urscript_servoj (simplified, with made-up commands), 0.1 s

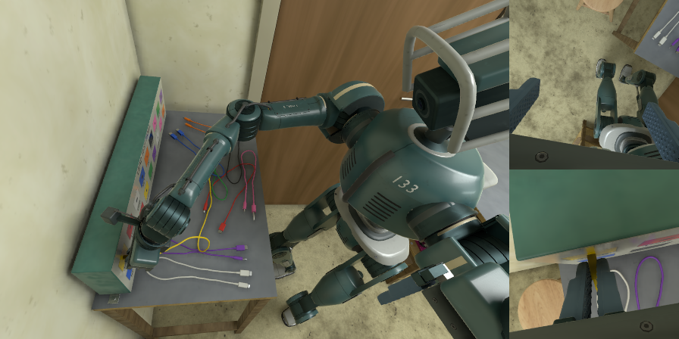R joints 89 5 -94 55 65 -75 68, 668 -50 135, 47 -12 -88, -25 -97 0, 8. L joints 158 52 -117 98 -47 112 -135, 340 279 445, 0 0 -100, 0 -100 0, 110. Torso joints 413. Base. Camera 560 215 740, -33 -56 -76, -93 34 15
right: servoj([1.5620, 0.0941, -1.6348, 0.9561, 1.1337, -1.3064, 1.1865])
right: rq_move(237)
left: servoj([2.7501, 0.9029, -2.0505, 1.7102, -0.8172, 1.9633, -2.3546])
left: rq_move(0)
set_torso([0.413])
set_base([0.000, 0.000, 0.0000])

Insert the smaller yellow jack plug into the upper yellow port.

right: servoj([1.5608, 0.0965, -1.6310, 0.9594, 1.1375, -1.3052, 1.1874])
right: rq_move(202)
